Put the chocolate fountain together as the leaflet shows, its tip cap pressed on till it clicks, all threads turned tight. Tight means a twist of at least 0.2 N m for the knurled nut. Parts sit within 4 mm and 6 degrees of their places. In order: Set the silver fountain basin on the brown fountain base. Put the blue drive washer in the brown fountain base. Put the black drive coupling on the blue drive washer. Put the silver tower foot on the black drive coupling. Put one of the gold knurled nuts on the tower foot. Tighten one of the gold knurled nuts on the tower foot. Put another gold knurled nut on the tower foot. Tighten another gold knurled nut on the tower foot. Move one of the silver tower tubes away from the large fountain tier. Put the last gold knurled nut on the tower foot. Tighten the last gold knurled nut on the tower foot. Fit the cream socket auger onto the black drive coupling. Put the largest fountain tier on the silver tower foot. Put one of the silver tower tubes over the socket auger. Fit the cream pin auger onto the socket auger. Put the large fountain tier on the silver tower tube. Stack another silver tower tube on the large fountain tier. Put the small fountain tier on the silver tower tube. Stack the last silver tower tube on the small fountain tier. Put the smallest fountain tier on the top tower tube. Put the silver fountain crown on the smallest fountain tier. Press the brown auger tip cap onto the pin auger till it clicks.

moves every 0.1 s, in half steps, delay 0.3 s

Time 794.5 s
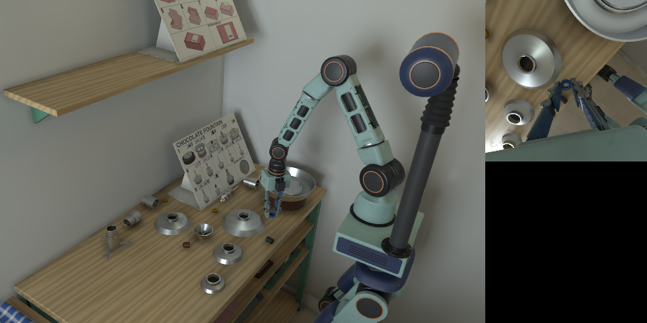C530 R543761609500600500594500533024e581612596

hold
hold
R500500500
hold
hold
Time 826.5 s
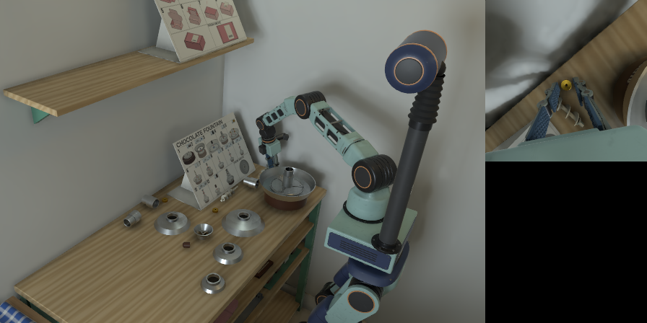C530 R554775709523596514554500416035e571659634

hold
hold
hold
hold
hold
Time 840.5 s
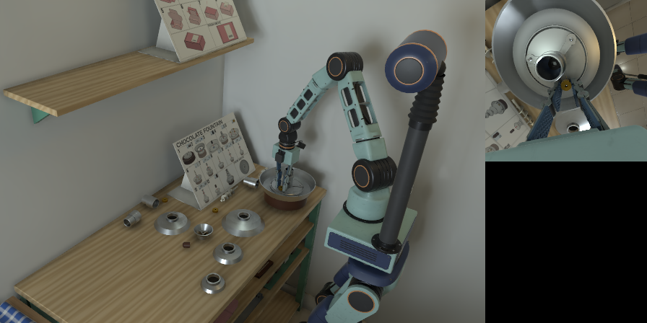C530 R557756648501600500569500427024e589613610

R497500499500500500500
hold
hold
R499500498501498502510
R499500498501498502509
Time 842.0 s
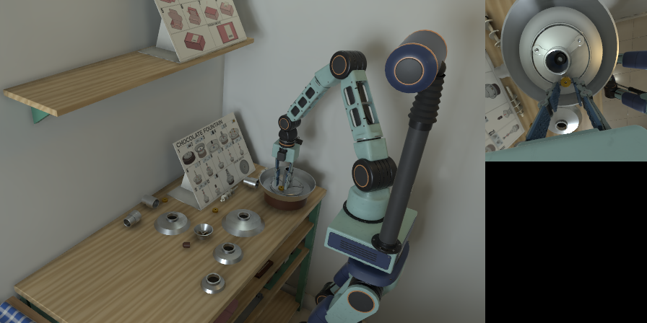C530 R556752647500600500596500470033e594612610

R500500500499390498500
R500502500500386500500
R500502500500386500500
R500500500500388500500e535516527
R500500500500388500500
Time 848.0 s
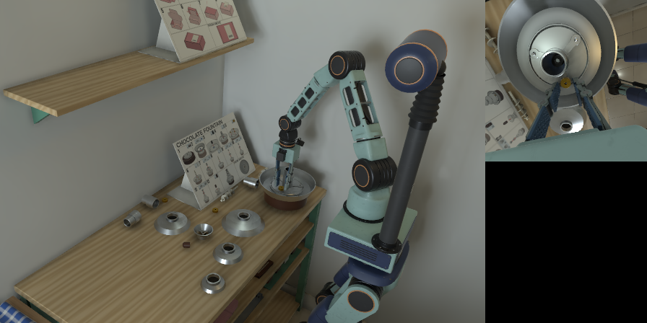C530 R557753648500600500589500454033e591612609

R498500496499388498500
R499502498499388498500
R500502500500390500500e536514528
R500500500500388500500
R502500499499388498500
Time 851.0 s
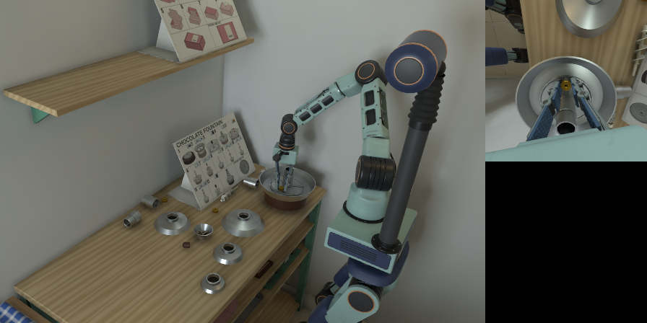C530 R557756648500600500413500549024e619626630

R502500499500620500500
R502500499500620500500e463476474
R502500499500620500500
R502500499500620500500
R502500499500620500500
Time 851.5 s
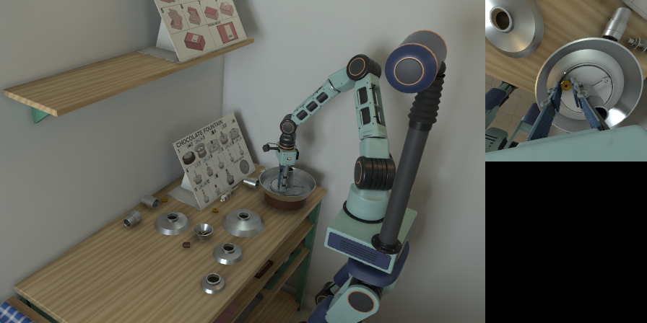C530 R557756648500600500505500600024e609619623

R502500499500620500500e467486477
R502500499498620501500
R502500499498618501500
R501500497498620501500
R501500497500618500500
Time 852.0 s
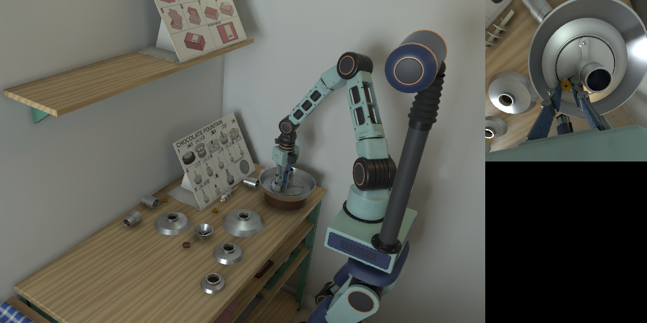C530 R557756648500600500592500539024e599615617

R501500497500618500500
R501500497501618502500e472494479
R499498498501600502500
R499498498501574502500
R499498498501544502500
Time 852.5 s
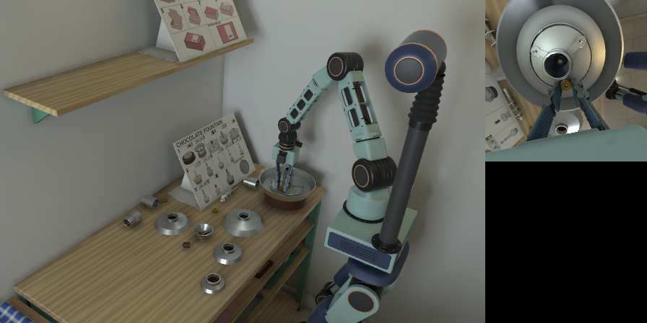C530 R557756648500600500575500434024e589613611

hold
R499498498500502500500
hold
hold
R499498498500500500510
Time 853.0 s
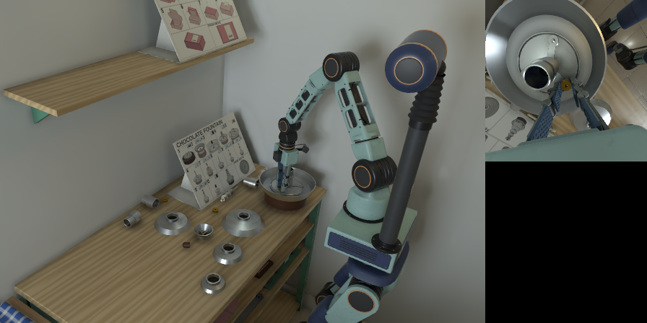C530 R557756648500600500546500411024e587613609

R499498498500500500509
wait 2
R501500502500498500500
R501494502500466500500
R500486500500420500500
R498484496500396500500
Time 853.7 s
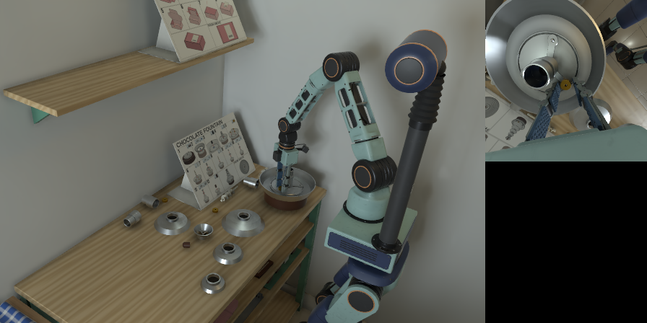C530 R557756648500600500546500411033e587613608

R496486493500388500500
R495490491500390500500e534498513
R495496491502388499500e533504519
R497500495500388500500
R497500499499388498500
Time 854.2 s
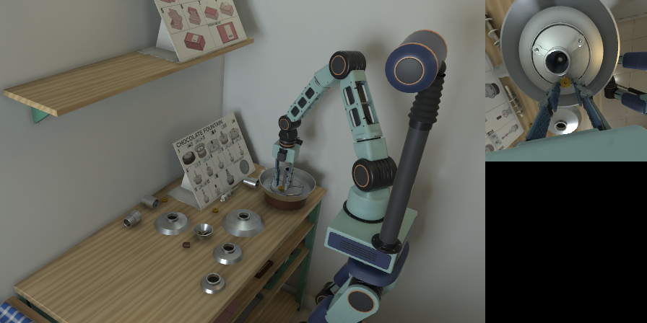C530 R556753647500600500596500473033e595612611

R500500500499388498500
R500502500500390500500
R500500500500388500500
R500500500500388500500e538516527
R500500500500388500500
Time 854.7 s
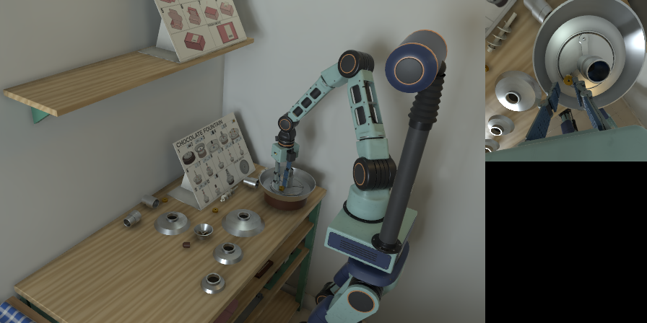C530 R556752646500600500571500570033e603614616

R502502499500388500500
R501502502500390500500e537524526
R503502505499388498500
R507504508502390499500
R505510509500388500500e538532532
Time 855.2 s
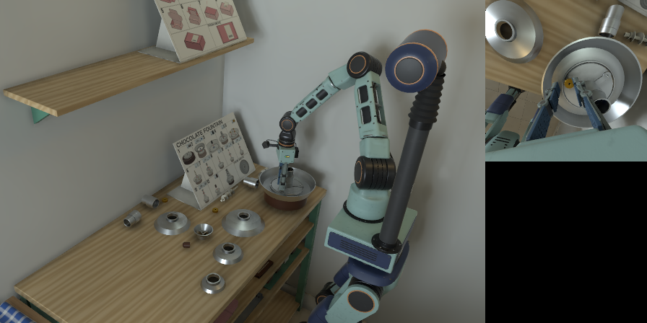C530 R556752646500600500473500596033e613619623

R504516507500388500500e535540535
R502520504500390500500e529540532
R500514500500422500500e518528520
R500506500502466499500e507512508
hold
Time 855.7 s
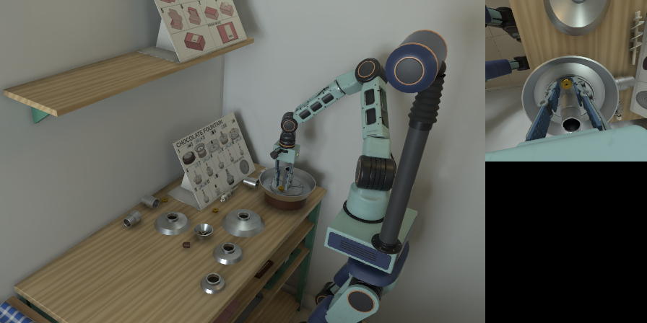C530 R557755649500600500403500524033e622628632

R499500498500500500500
hold
R500500500500500500479
hold
hold
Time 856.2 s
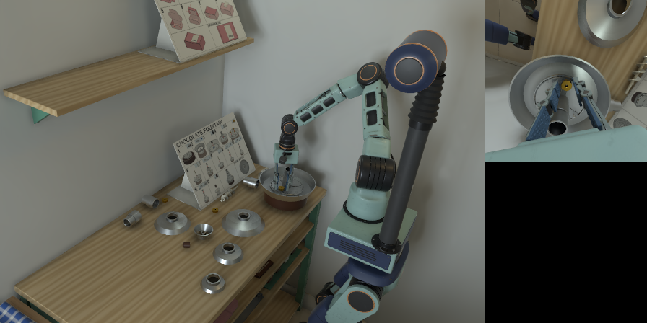C530 R557756648500600500400500499033e623630633

hold
hold
hold
R502500499500502500500
R502500499500536500500
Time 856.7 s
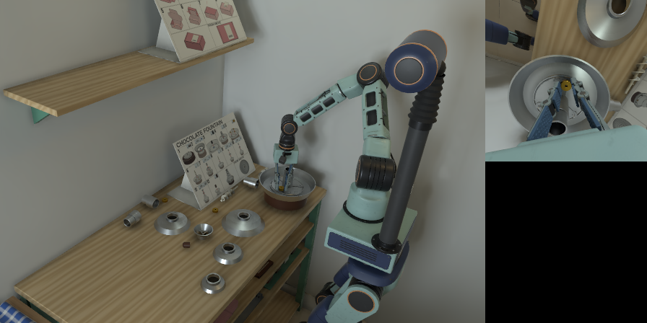C530 R557756648500600501400500499024e623630633

R502498499498584501500
R502498499498612501500
R502498499500618500500e467470477
R502498499500620500500
R502498499500622500500
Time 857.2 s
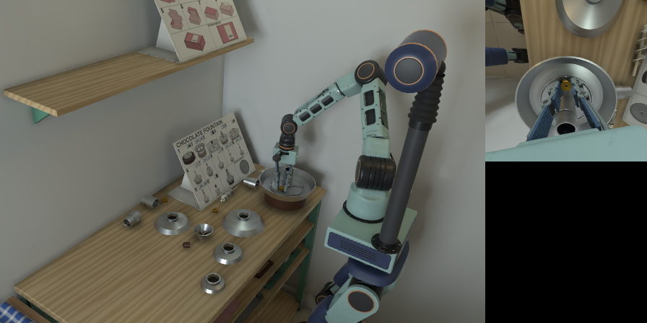C530 R557756648500600500408500539024e620628631

R502498499500620500500
R502498499500618500500e463478474
R502498499500620500500
R502498499500620500500
R502498499500620500500
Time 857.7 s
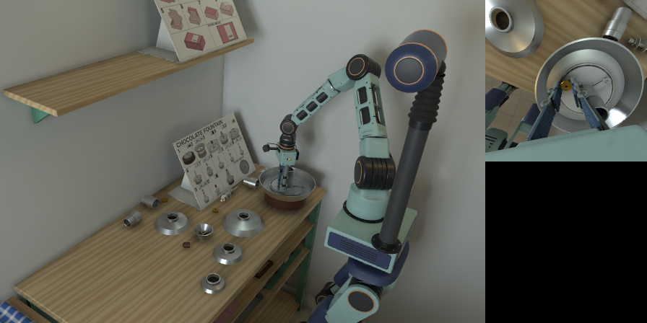C530 R557756648499600500505500600024e609619623

R502498499498620501500e467488477
R502498499498620501500
R502498499498620501500
R502498499498620501500
R502498499500622500500e470492478
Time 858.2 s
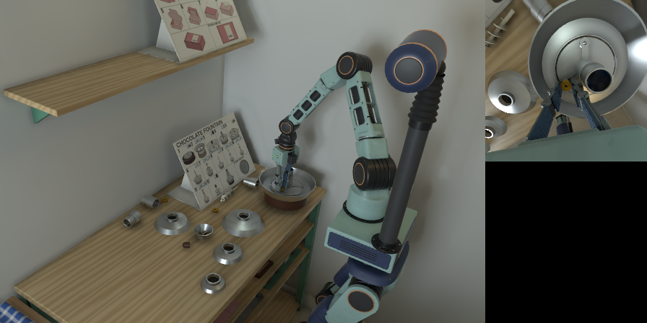C530 R557756648500600500592500539024e598615617

R501498497500620500500
R499498498501616502500
R499498498501600502500
R500498500500574500500
R500498500500544500500
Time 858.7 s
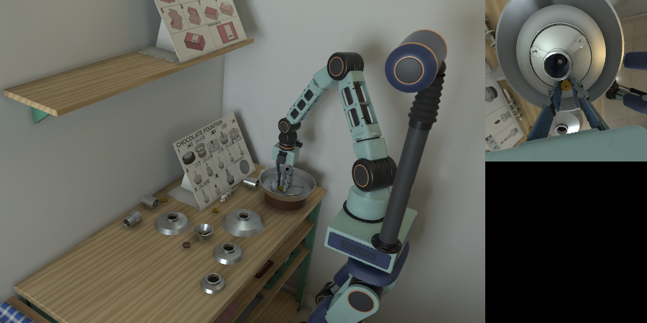C530 R557756648500600500575500434024e589614611

R500498500500518500500
hold
hold
hold
hold
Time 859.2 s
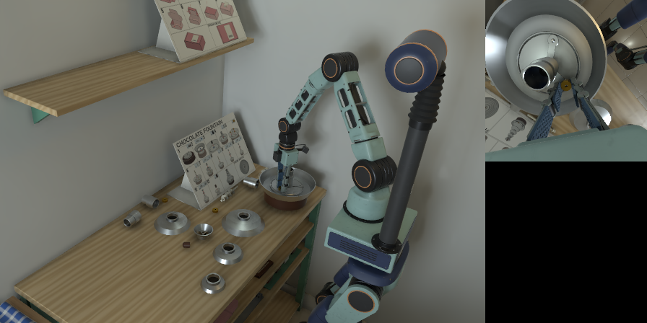C530 R557756648500600500546500411024e586613608

R499496498
hold
hold
R500496500500500500510
R500496500500500500509
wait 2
R500498500500486500500
R500490500500444500500
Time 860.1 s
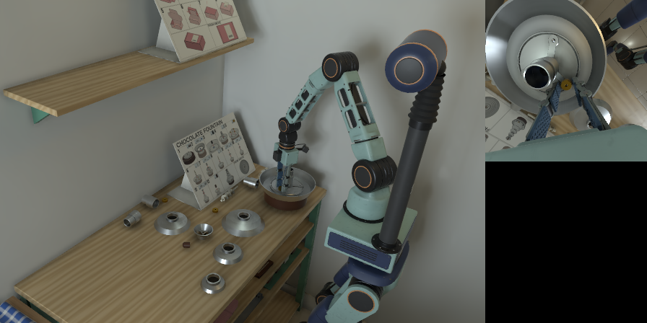C530 R557756648500600500546500411033e586613608

R501484497500406500500
R497484495500390500500e541494512
R495488491502388499500e539498513
R495492491502388499500
R496498493500390500500
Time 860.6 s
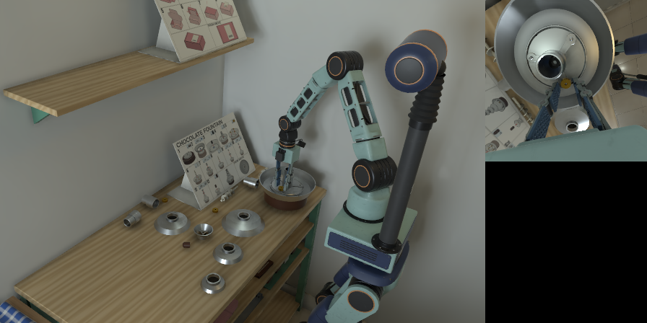C530 R557753648500600500588500452033e592612610

R498502496499388498500
R499502498499386498500
R500500500499388498500
R500500500500390500500e538514527
R500500500500386500500
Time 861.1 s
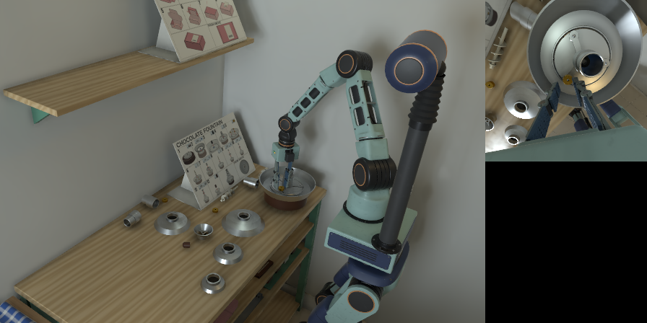C530 R556752646500600501589500545033e598612613

R500500500500388500500
R500500500500388500500
R501502502500388500500
R502502504499388498500e539524529
R504502507499388498500
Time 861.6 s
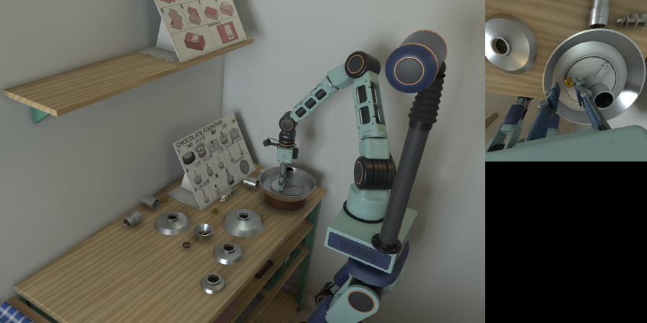C530 R556752646500600500505500600033e608616619

R505506509500388500500
R507514508500388500500e538534532
R505518504500390500500e532540533
R501518502500404500500e523534526
R500510500500446500500e512518514
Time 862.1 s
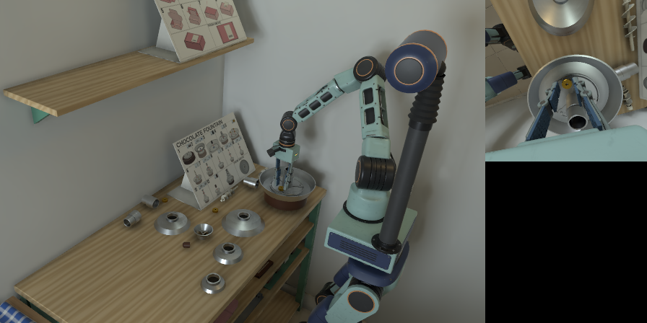C530 R557754648500600500410500543033e619625629

R500504500500482500500e505506504
hold
hold
hold
hold
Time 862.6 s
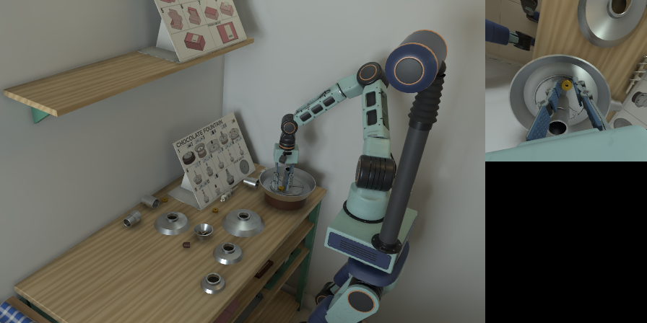C530 R557756648500600500400500499033e623630633

R499500498
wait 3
R500502500500500500479
hold
R500500500
hold
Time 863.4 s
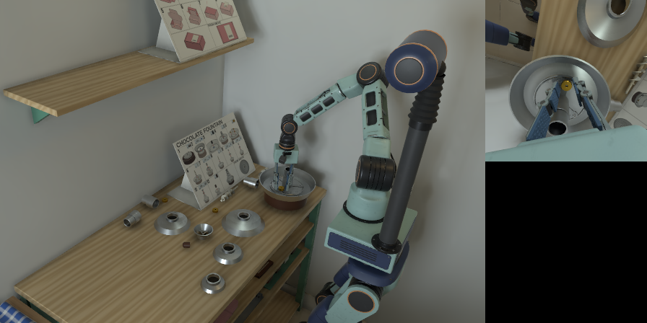C530 R557756648500600500400500499033e623630632

hold
hold
R503500501500514500500
R503500501500560500500
R503500501500600500500e473474480
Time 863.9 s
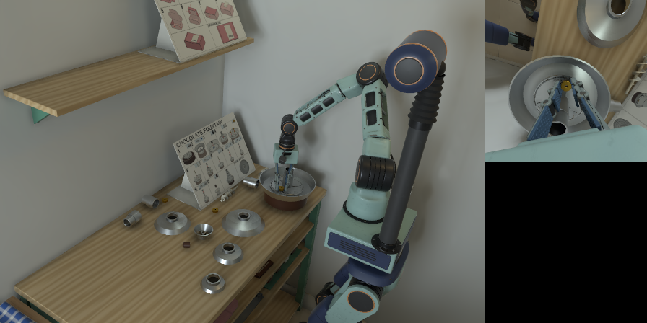C530 R557756648500600500400500499023e622630633

R503500501502616499500
R503500501502618499500e466470475
R503500501500620500500
R504500500500620500500
R504500500500622500500
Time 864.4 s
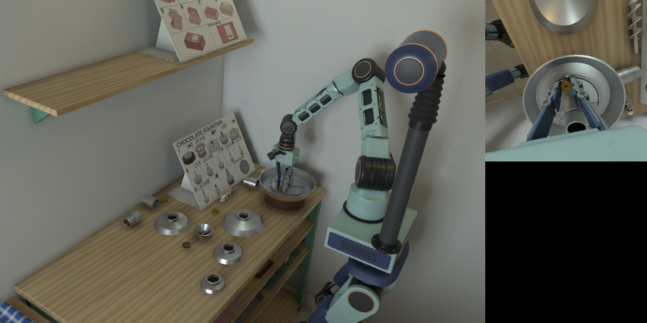C530 R557756648500600500425500567023e617625629

R504498500500622500500e461478474
R504498500499618498500
R504498498499620498500
R504498498499620498500
R504498498500618500500e467488477
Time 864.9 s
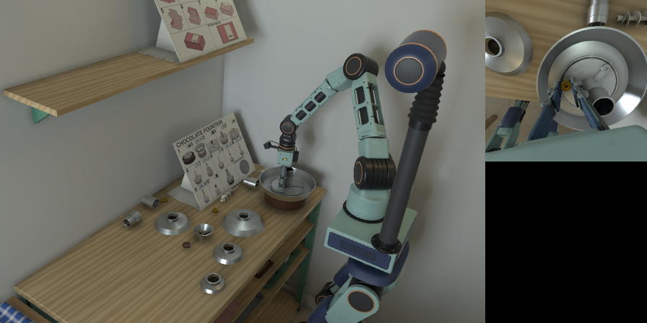C530 R557756649499600500538500593023e605618621

R504498498498622501500
R504498498498620501500
R501498497498620501500
R501498497500620500500
R501498497500620500500
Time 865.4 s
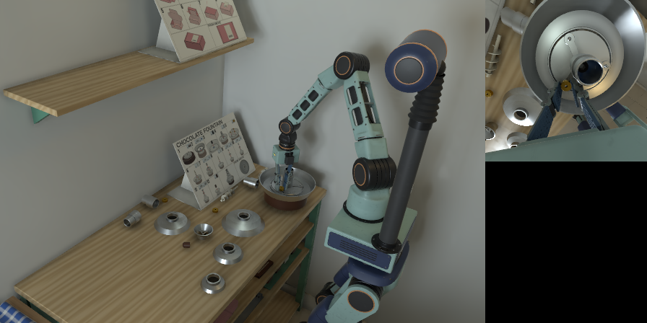C530 R557756649500600500600500506023e595615615

R501498497500612500500e472496479
R499498498501590502500
R499498498501560502500
R499498498500530500500
R499498498500508500500
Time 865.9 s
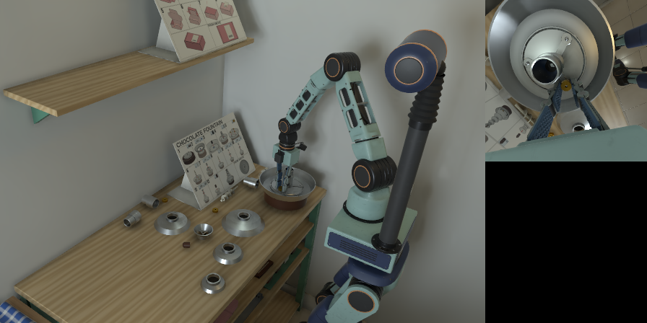C530 R557757648500600500557500418023e587613609

hold
hold
R499498498500500500510
hold
hold
hold
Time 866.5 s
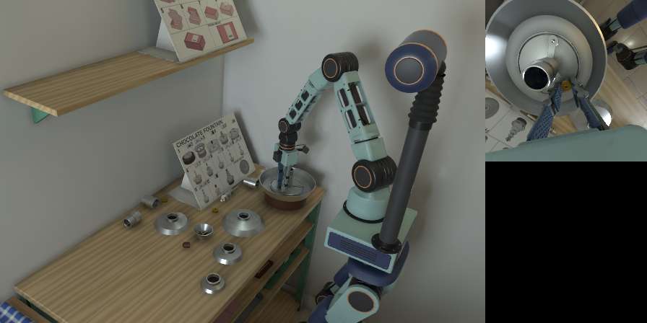C530 R557757648500600500546500411023e586613608

R500498500500486500500
R500490500500444500500
R500484500500406500500
R498484496500388500500
R495488491500388500500
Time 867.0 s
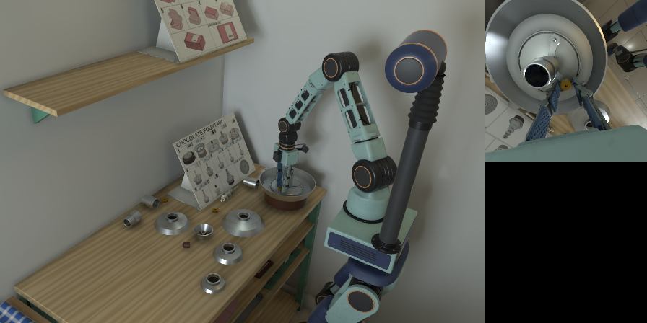C530 R557755648500600500561500421034e587613608

R495492491500390500500e534500516
R496498493502388499500e535506522
R498500496501386497500
R499500498499388498500
R500502500499388498500
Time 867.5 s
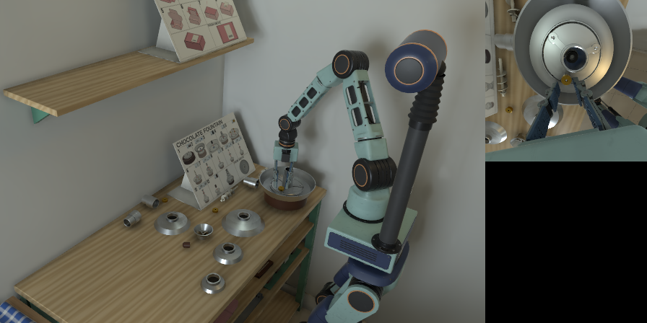C530 R556753646500600501599500514033e597612612

R500502500500388500500
R500500500500390500500
R500500500500390500500e538518527
R500500500500388500500
R503502501499388498500
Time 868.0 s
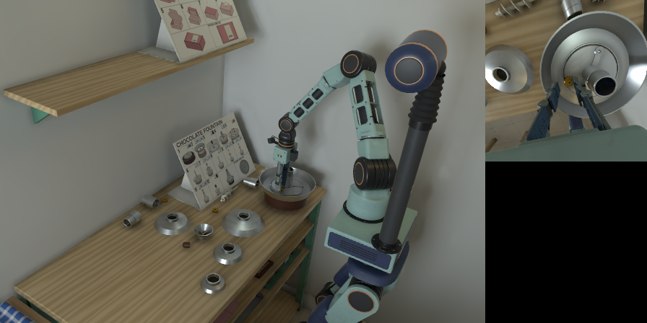C530 R556753646500600501545499589033e603614617

R502500504499388498500
R504502507500388500500e541528530
R505508509500390500500e541532533
R505514509500388500500e535536531
R503518505500390500500e530538529
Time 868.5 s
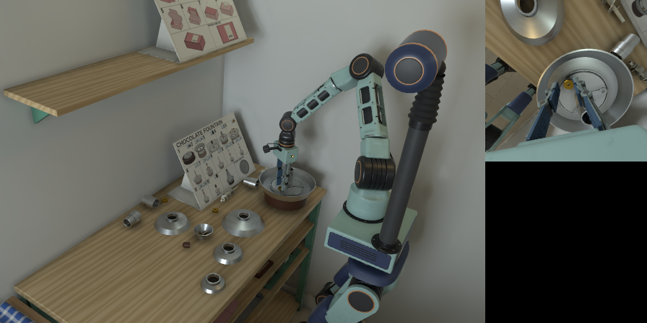C530 R556753647500600500436500577034e615621625

R502518499500402500500e523534526
R500510500500442500500e513520516
Re504504503
R500500500
hold
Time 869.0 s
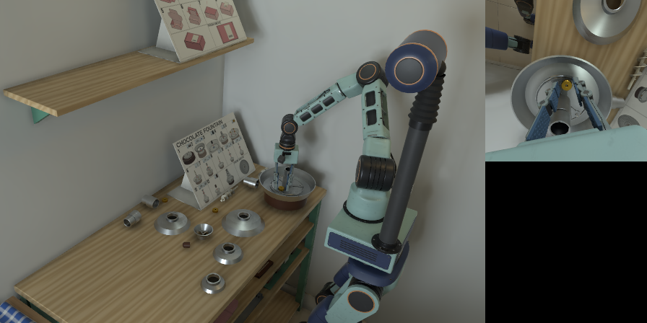C530 R557756648500600500400500500034e622630633

R500500500500502500479
R500500500
hold
hold
hold
